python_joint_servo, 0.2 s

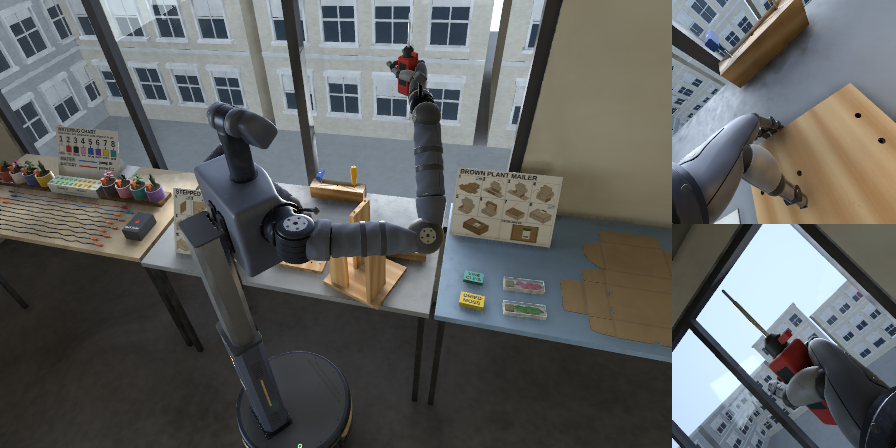R joints 85 38 -42 95 104 -32 68, 550 -48 1693, -15 99 8, 95 13 28, 0, tips 24 33 125, 21 47 113, 6 33 95, -8 32 95, -26 44 104. L joints 29 57 -83 90 15 -51 109, 390 371 829, -14 -12 -98, -76 -62 18, 96, tips 15 12 123, 21 -105 124, 4 -106 126, -12 -106 122, -28 -104 102. Torso joints 927. Base. Camera -270 -996 2225, 38 63 -67, 82 -57 -8
right.servo_j([1.477, 0.666, -0.733, 1.652, 1.817, -0.565, 1.191])
right.gripper.move(0.000)
right.move_thumb(0.024, 0.033, 0.125)
right.move_index(0.021, 0.047, 0.113)
right.move_middle(0.006, 0.033, 0.095)
right.move_ring(-0.008, 0.032, 0.095)
right.move_little(-0.026, 0.044, 0.104)
left.servo_j([0.503, 1.000, -1.451, 1.579, 0.265, -0.898, 1.901])
left.gripper.move(0.096)
left.move_thumb(0.015, 0.012, 0.123)
left.move_index(0.021, -0.105, 0.124)
left.move_middle(0.004, -0.106, 0.126)
left.move_ring(-0.012, -0.106, 0.122)
left.move_little(-0.028, -0.104, 0.102)
torso.move(0.927)
base.move(0.000, 0.000, 0.000)

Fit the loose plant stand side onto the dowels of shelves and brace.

right.servo_j([1.482, 0.668, -0.734, 1.651, 1.817, -0.571, 1.192])
right.move_thumb(0.020, 0.054, 0.119)
right.move_index(0.019, 0.033, 0.104)
right.move_middle(0.006, 0.026, 0.078)
right.move_ring(-0.006, 0.025, 0.085)
right.move_little(-0.017, 0.036, 0.098)
left.servo_j([0.488, 1.005, -1.477, 1.642, 0.231, -0.948, 1.963])
left.move_index(0.021, -0.101, 0.125)
left.move_middle(0.004, -0.104, 0.125)
left.move_ring(-0.012, -0.104, 0.122)
